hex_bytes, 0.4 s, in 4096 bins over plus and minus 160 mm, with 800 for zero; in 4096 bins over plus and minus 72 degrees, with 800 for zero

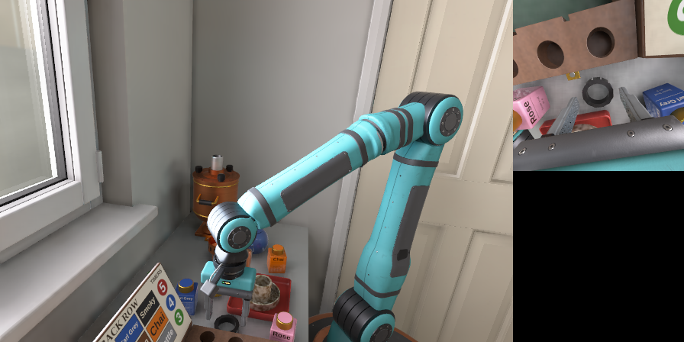R -26 519 551, 0 100 0, -99 0 15, 70. Camera 558, 2 30 95, 100 -8 0

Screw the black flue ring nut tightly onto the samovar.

7FD80089C8008008005DF
